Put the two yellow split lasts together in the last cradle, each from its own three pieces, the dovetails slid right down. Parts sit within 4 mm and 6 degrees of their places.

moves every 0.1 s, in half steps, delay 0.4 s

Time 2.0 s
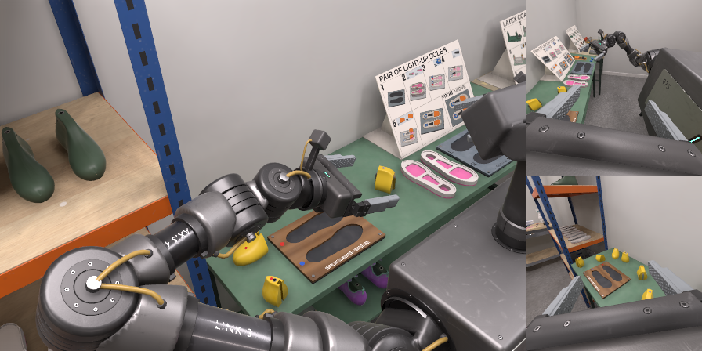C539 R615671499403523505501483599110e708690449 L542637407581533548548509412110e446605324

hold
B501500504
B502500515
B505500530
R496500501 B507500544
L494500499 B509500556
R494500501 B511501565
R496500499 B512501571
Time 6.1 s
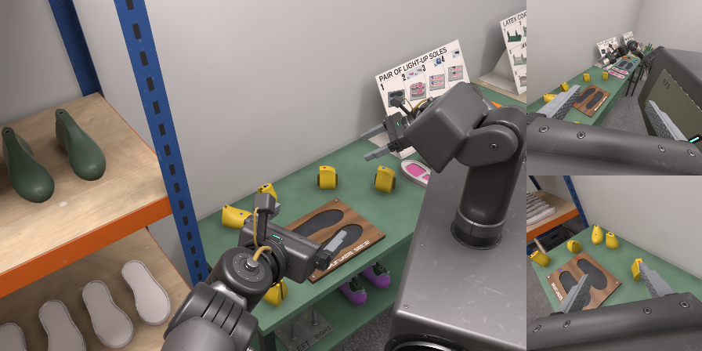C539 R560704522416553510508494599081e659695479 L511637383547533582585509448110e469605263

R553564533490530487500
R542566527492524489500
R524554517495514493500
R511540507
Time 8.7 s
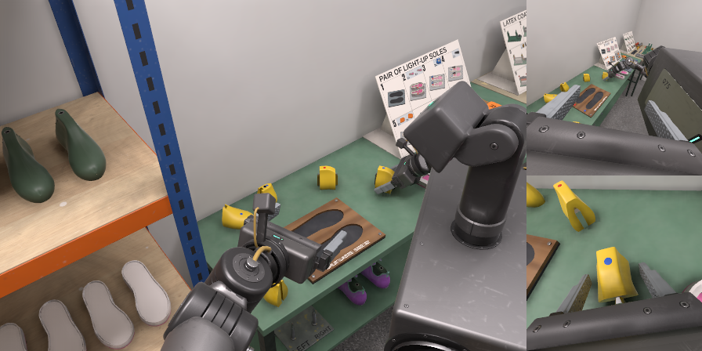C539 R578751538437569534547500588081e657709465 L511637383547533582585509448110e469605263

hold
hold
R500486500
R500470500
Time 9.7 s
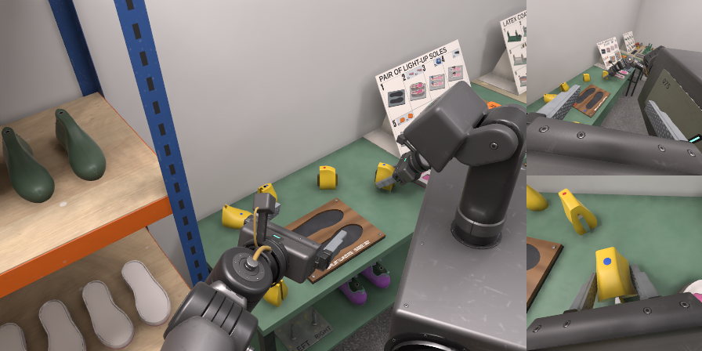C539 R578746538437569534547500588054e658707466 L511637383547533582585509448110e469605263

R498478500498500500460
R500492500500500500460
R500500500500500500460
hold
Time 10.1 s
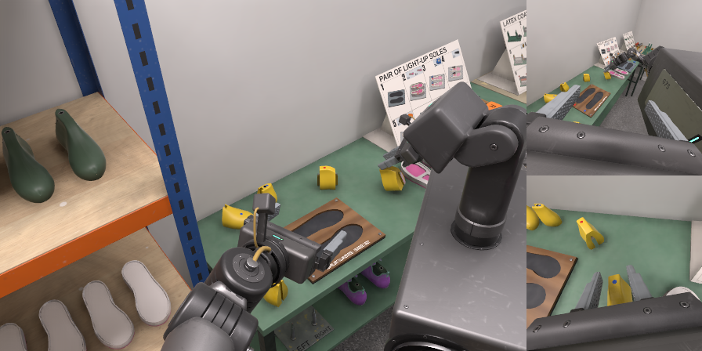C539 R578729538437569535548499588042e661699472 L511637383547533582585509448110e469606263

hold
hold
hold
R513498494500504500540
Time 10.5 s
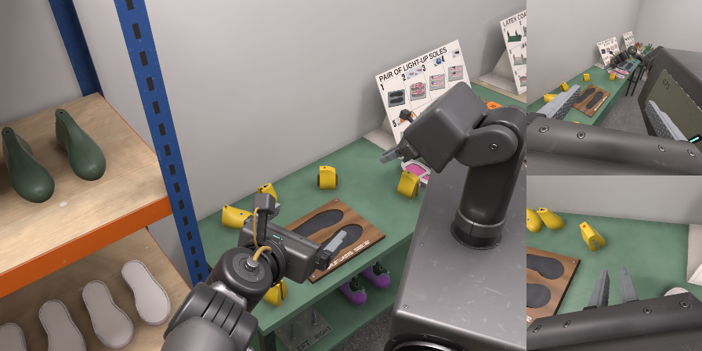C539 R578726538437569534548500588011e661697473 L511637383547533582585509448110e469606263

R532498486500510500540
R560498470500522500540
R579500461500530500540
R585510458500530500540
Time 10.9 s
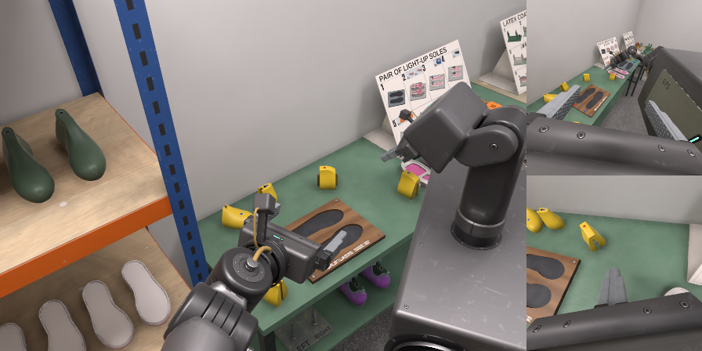C539 R578726538437569534548500588000e661697473 L511637383547533582585509448110e469606263

R574520464500526500540
R547528477500518500533
R521530489
R506522497
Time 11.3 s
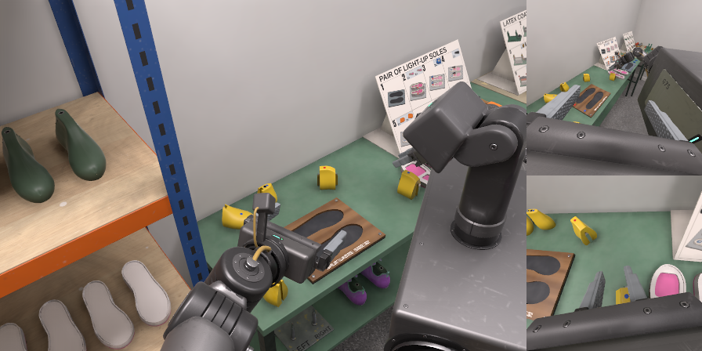C539 R590726532443570543561500580040e667698463 L511637383547533582585509448110e469606263

hold
hold
hold
hold
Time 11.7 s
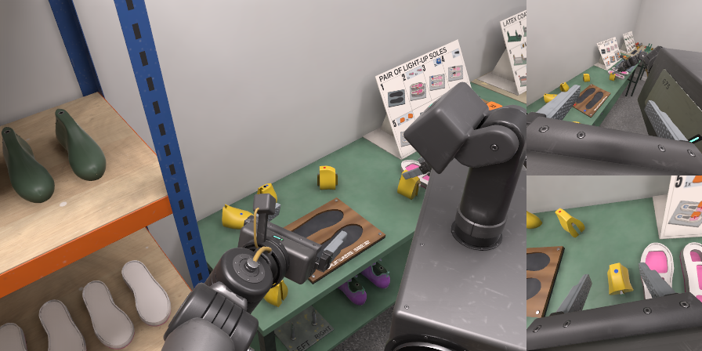C539 R599731528447569549568500573081e669702449 L511637383547533582585509448110e469606263

R498512502500502500500
R495528505
R491554507
R489572510e461554483
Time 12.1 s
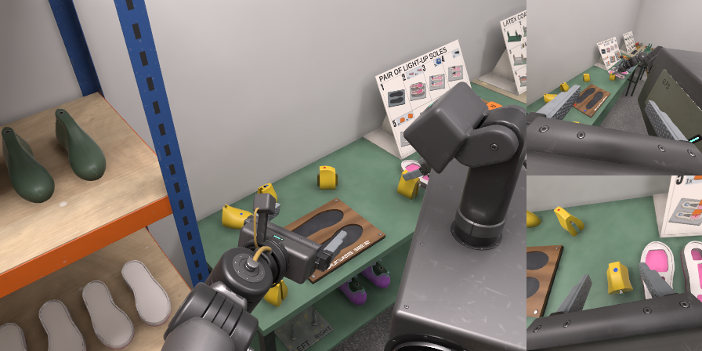C539 R599731528447570549568500573081e669703448 L511637383547533582585509448110e469606263

R489576510
R489566510
R493544505
R496524503
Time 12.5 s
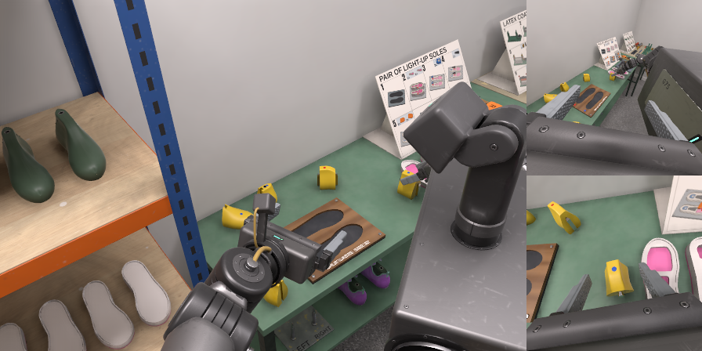C539 R598739529448570549569500572081e667707447 L511637383547533582585509448110e469606263

R500508500
hold
hold
R500500500500500500461
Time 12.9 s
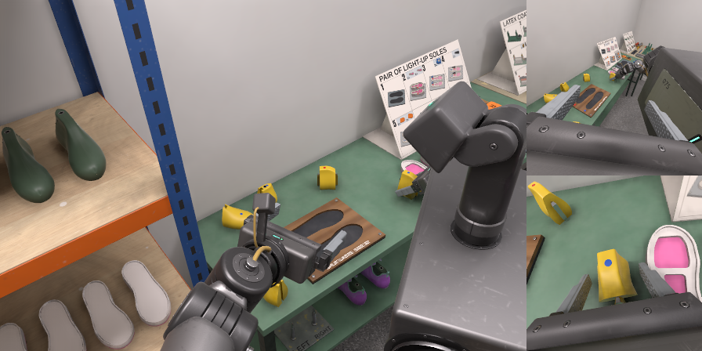C539 R596750531448570549569500573081e660716444 L511637383547533582585509448110e469605263

hold
hold
hold
hold
hold
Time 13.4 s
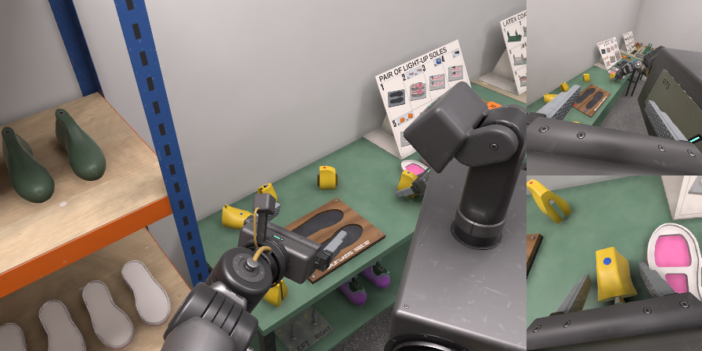C539 R596751531448570549569500572080e659716444 L511637383547533582585509448110e469605263

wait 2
R500486500
R500468500
R500440500
R500420498
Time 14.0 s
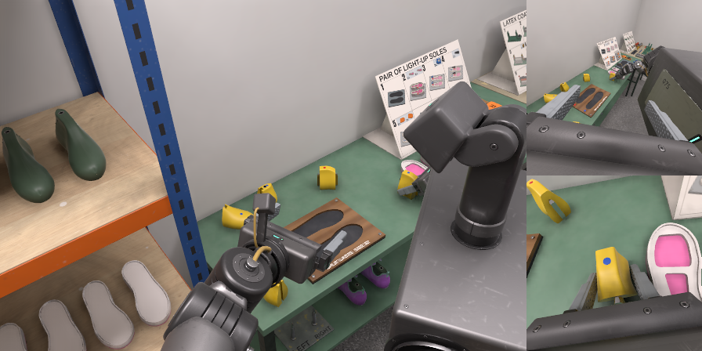C539 R596751531448570549569500572054e659716444 L511637383547533582585509448110e469605263

R500408500
R500410500e530444540
R500430500
R500452500
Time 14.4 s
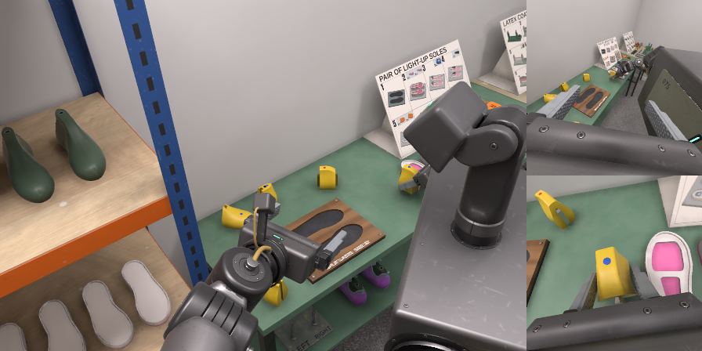C539 R596743531448570550569500572054e662713446 L511637383547533582585509448110e469606263

R500476500
hold
hold
hold
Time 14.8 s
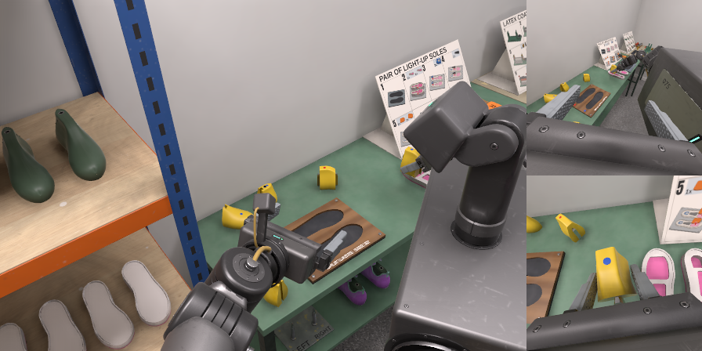C539 R596727531448570549569500572054e668702453 L511637383547533582585509448110e469605263

R491498493500496500500
R479498483500490500500
R459498467500478500500
R443500453500468500500
R432498445500462500500
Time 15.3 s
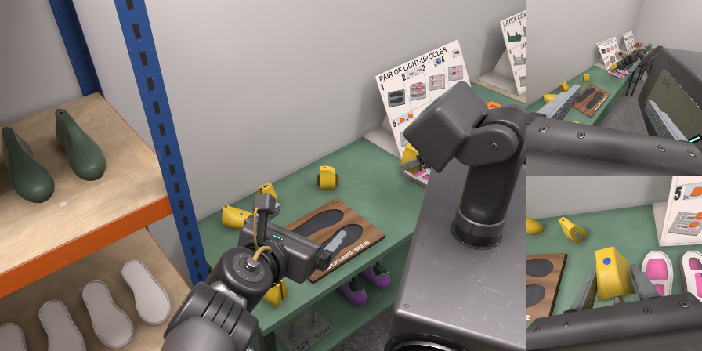C539 R596726531448570549569500573054e669700455 L511637383547533582585509448110e469605263

R427498439500460500500
R427498439500460500500
R429498439500460502500
R429498439500460502500
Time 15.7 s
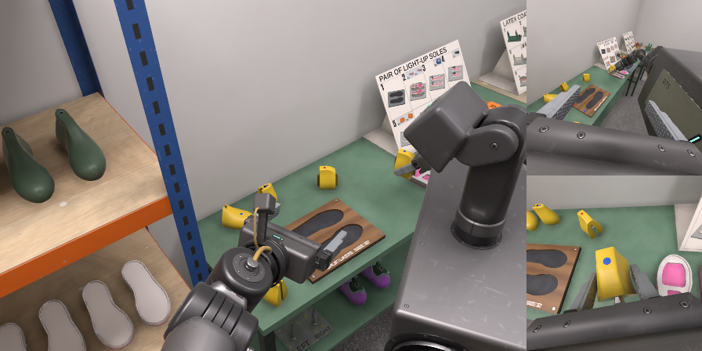C539 R587726524441570540556500583054e668700456 L511637383547533582585509448110e469605263

R429498437500458500500e491474550
R429498437500458500500e488468558
R429498437498458500500e478474563
R429498439498460500500
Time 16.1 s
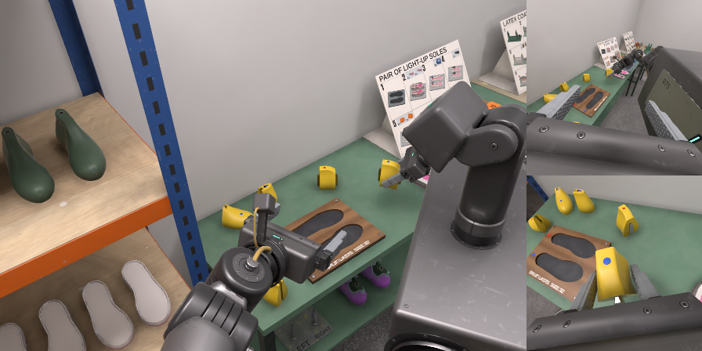C539 R573726512432569523532500595054e666699462 L511637383547533582585509448110e469605263

R431498439500460500500
R431498439500460500500
R431498437500458502500
R431498439500460500500
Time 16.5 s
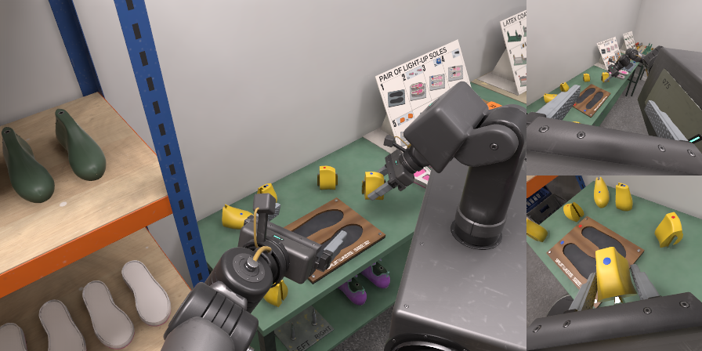C539 R559726500428570503505500600054e663695473 L511637383547533582585509448110e469605263

R431498439498460500500
R433498440498460500500
R438502442500460500500
R447520453500468502500
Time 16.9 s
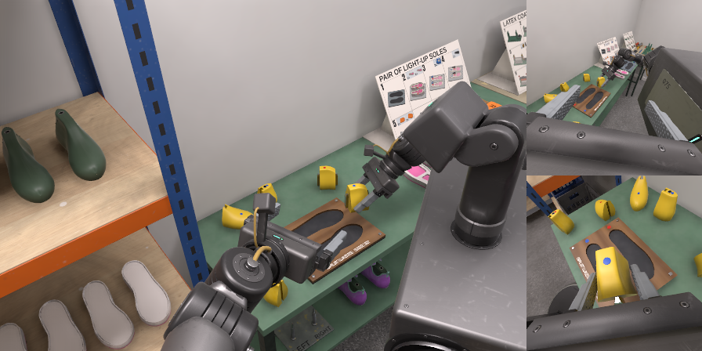C539 R545726487430570484477500597054e653693487 L511637383547533582585509448110e469605263

R461542465500476502500
R477568479498486500500
R489582491500494500500
R498574498
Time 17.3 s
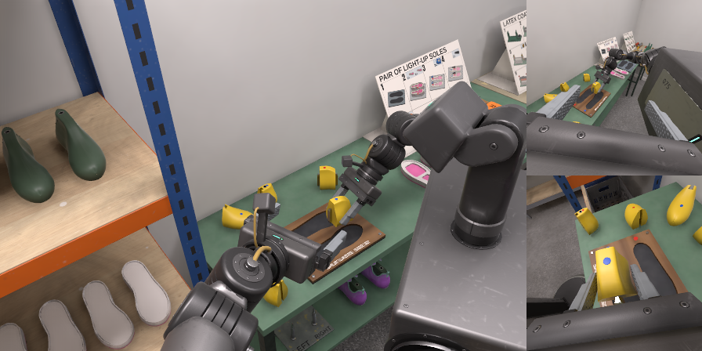C539 R533726475437570466452500588054e638687502 L511637383547533582585509448110e469605263

R500552498
R502526498
R500508500
hold
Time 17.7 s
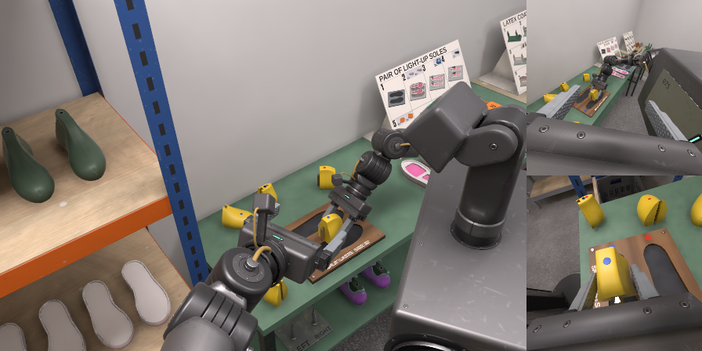C539 R528740472440570460445501583054e631692503 L511637383547533582585509448110e469605263

hold
hold
R500506500
R498512500
R498518498
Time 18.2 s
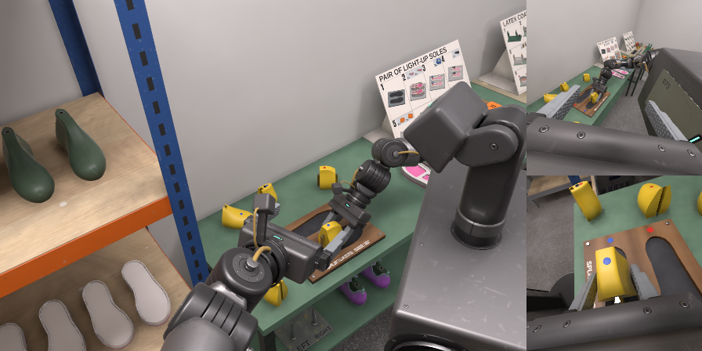C539 R528745472440570460445500583054e631696501 L511637383547533582585509448110e469605263

R498518500
R500516500
R500510500
R502506500
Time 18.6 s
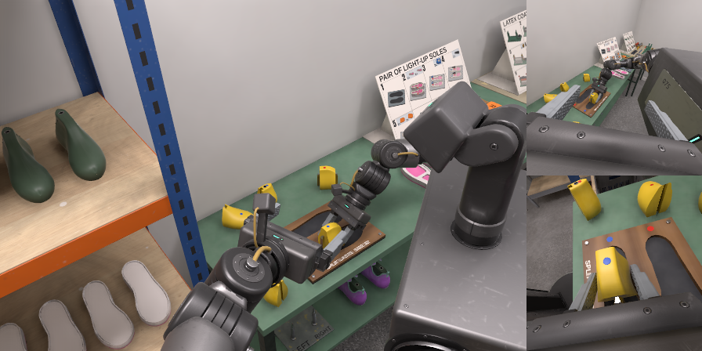C539 R528746472440570460445500583054e631697500 L511637383547533582585509448110e469605263

hold
hold
hold
R500502500500500500514
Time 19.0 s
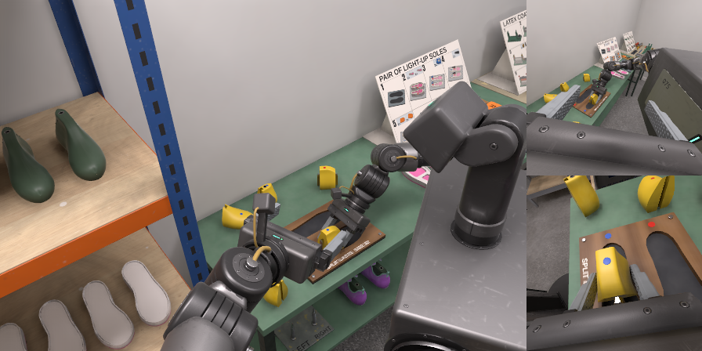C539 R528749472440570460445500583054e631699499 L511637383547533582585509448110e469605263

R500502500500500500508
hold
hold
hold
hold
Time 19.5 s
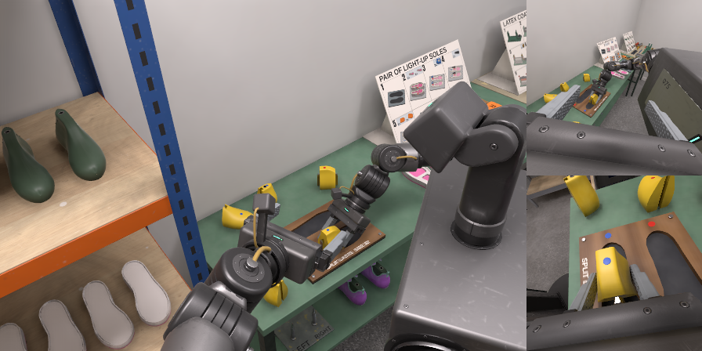C539 R528749472440570460445500583060e631699499 L511637383547533582585509448110e469605263

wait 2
R500486500
R500468500
R500438500
R498414500
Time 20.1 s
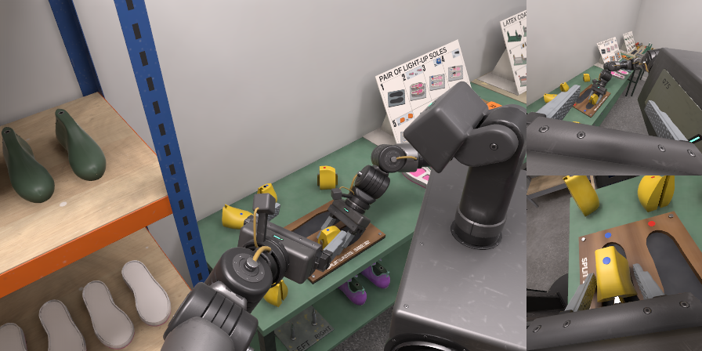C539 R528750472440570460445500583062e631700499 L511637383547533582585509448110e469605263

R492404499
R478412499502498498530
R456438502
R438464504503498495500e415510528
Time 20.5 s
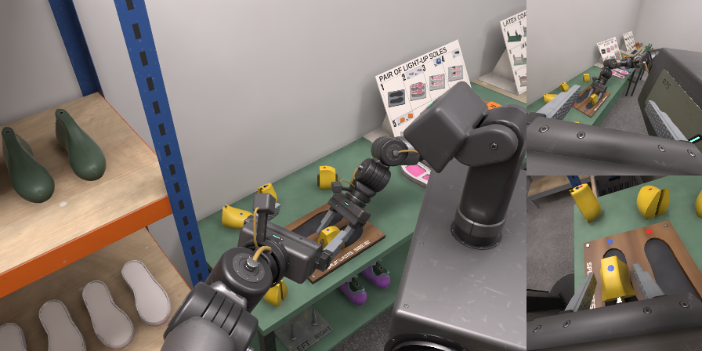C539 R528741472440570460445500584062e631696501 L511637383547533582585509448110e469605263

R422484505503500494500e391540517
R406492505503500494500e373538513
R394498504505500493500e367514516
R388498505505498493500e365490516
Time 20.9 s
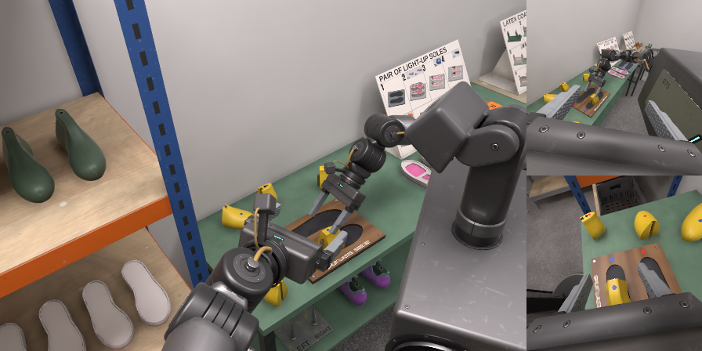C539 R522726472441571461444500583084e624685509 L511637383547533582585509448110e469605263

R386498505507500493500e371476514
R388498507507500493500e376466507
R396504506505500493500e389464501
R412516506505500495500e410478492
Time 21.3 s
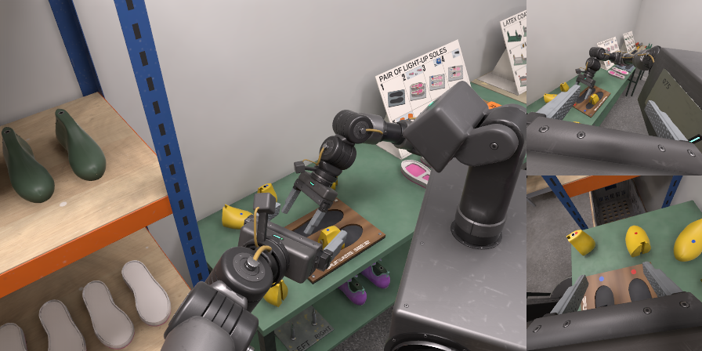C539 R504725473445575463444500583092e601691512 L511637383547533582585509448110e469605263

R438528504503500495500e438500486
R466530503e468510488
R486526502
hold
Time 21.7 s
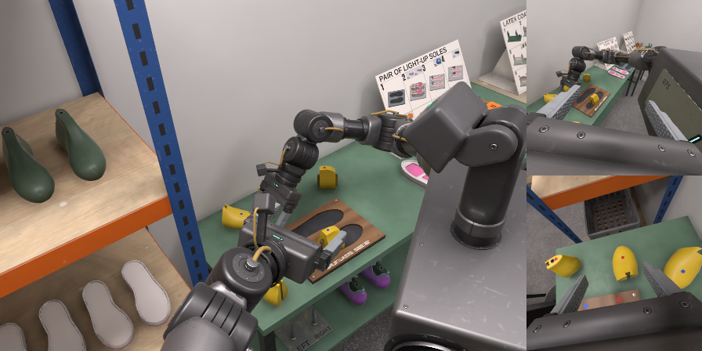C539 R482726473449579465444501583092e576686514 L511637383547533582585509448110e469605263

hold
hold
hold
hold
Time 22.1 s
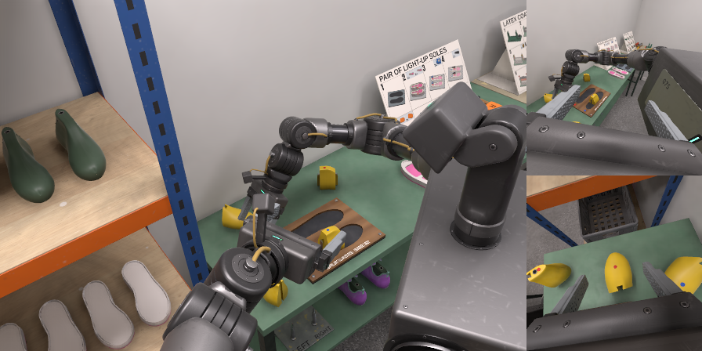C539 R476732474451580466444501583092e568686511 L511637383547533582585509448110e469606263

R498512498
R495528497
R493554493
R491572493502500500500
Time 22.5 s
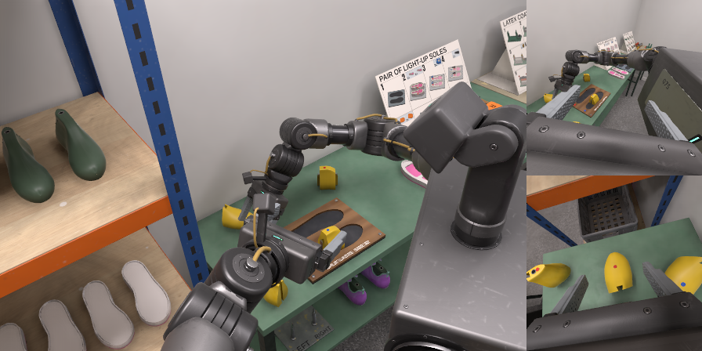C539 R476732474450580466444500583092e568686511 L511637383547533582585509448110e469606263

R489576493
R491566495
R493544495
R498524498
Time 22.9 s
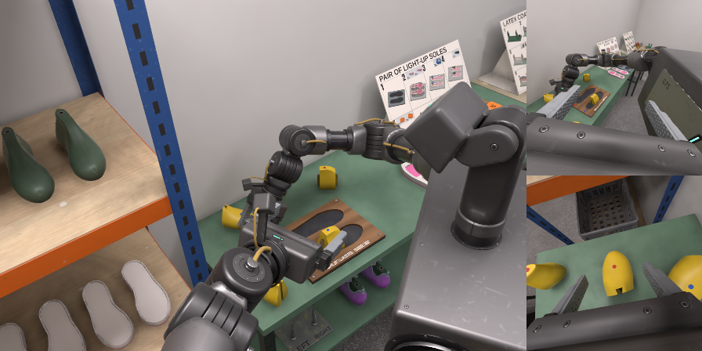C539 R475739473450580466443500582092e568689510 L511637383547533582585509448110e469606263

hold
R500502500
hold
R500500500500500500461
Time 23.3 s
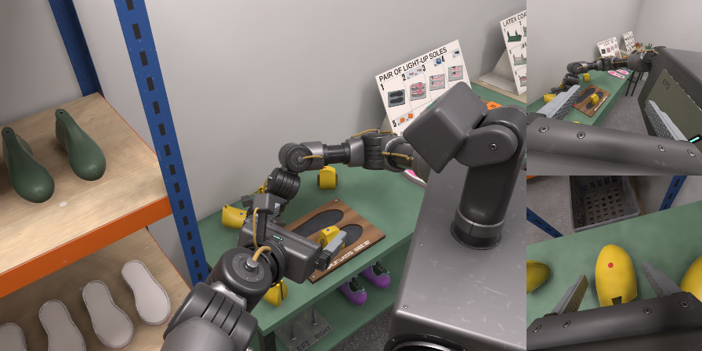C539 R473750472451580466443500582092e567695507 L511637383547533582585509448110e469606263

hold
hold
hold
hold
hold
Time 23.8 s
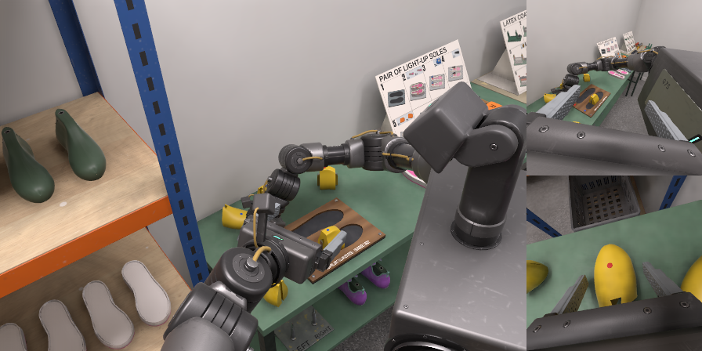C539 R473751472450580466444500583091e567696507 L511637383547533582585509448110e469606263

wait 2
R502486500
R502470500
R500442500
R500420500
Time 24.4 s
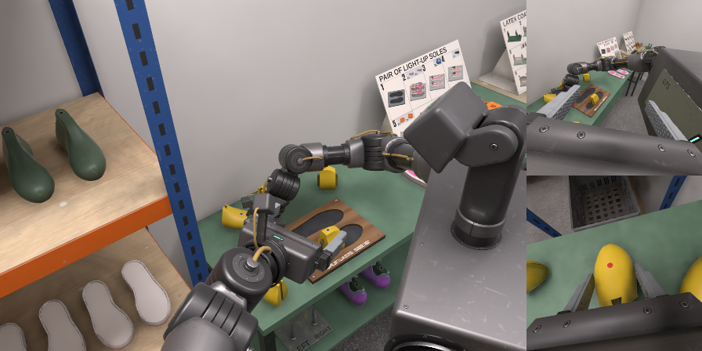C539 R473751472450580466443500583066e567696507 L511637383547533582585509448110e469606263

R500406500
R500408500
R500428498e488458514
R500452500e494462513
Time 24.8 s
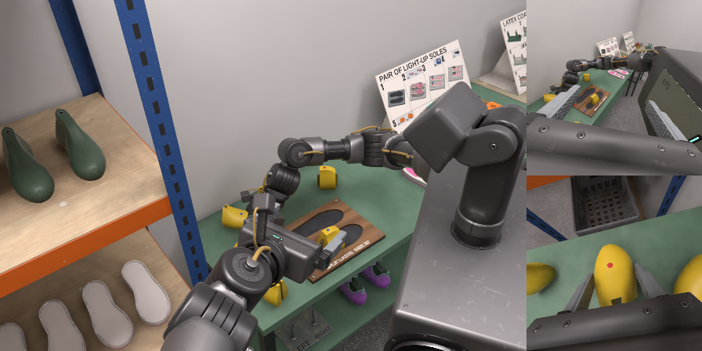C539 R473744472450580467444500583066e567693508 L511637383547533582585509448110e469606263

R500476500e499474510
hold
R500496500
hold
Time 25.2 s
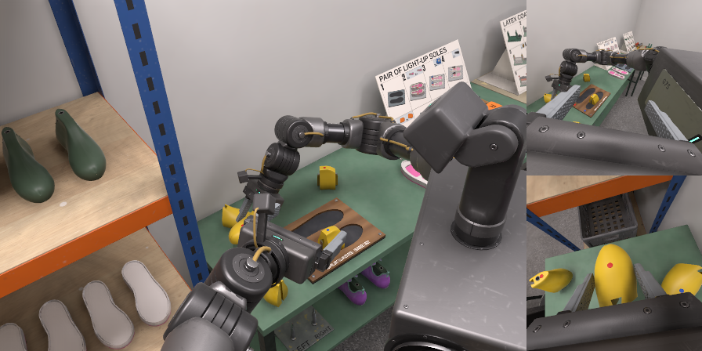C539 R473728472450580467444500583066e564685511 L511637383547533582585509448110e469606263

hold
R504500501500506502500
R506500503500512502500
R511498509500522500500
R514496512500532500500
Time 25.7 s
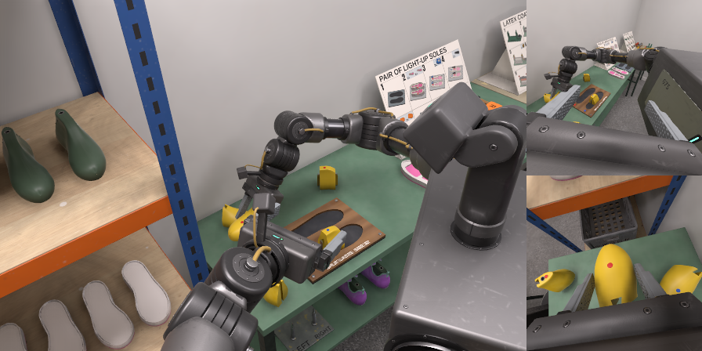C539 R473726472450580466444500583066e564681512 L511637383547533582585509448110e470606263

R518498516500538500500
R522500515500540500500
R523498517500540500500
R523498517500540500500
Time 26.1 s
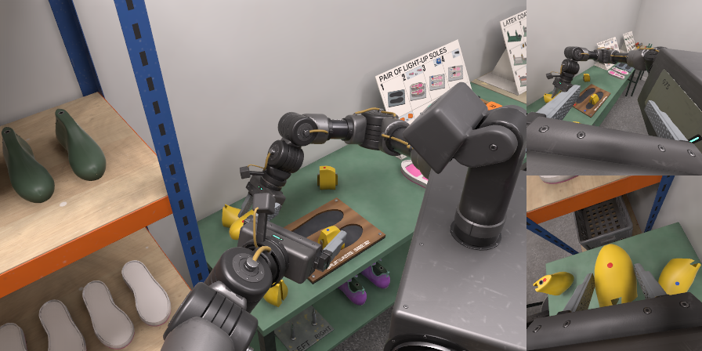C539 R474726473447580472453499588066e566682513 L511637383547533582585509448110e470606263

R521500517500542500500
R523500517500542500500e501480506
R523498517500540500500e495460511
R523498517500540500500e487450512
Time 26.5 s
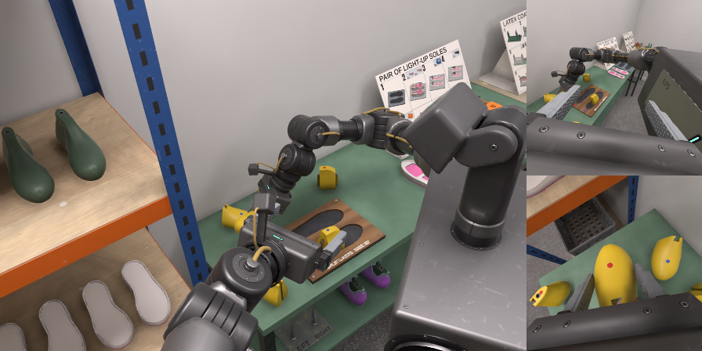C539 R478726477441580487478499598066e571682514 L511637383547533582585509448110e470606263

R524498517500542500500e477450509
R524498517500542500500e468450504
R524498515500542500500e458446500
R524500515500542498500e447444495
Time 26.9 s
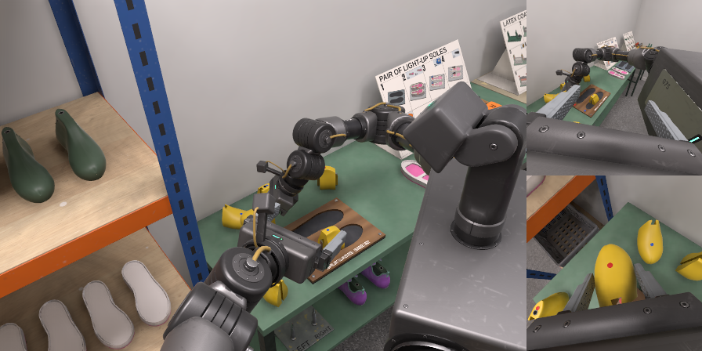C539 R483726480440580504506499600066e571679515 L511637383547533582585509448110e469605263

R526500517500542498500e440434490
R526500517500542500500e433414483
R526498517500542500500e428398475
R526498517500542498500e421398466
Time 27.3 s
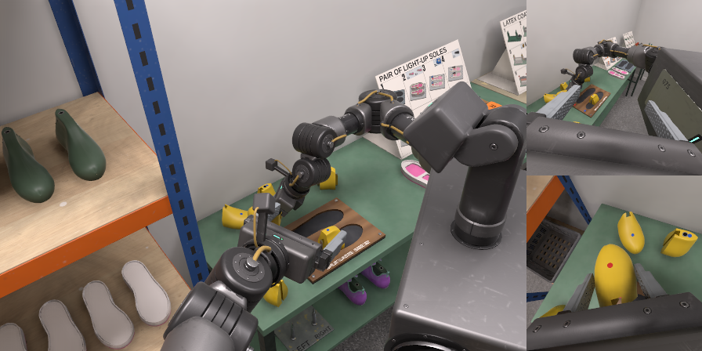C539 R487726483443580521534500594066e566669516 L511637383547533582585509448110e469605263

R526498517500542498500e421404456
R528498516502542498500e425416452
R528496516502542498500e430428449
R528498516500542498500e436442444
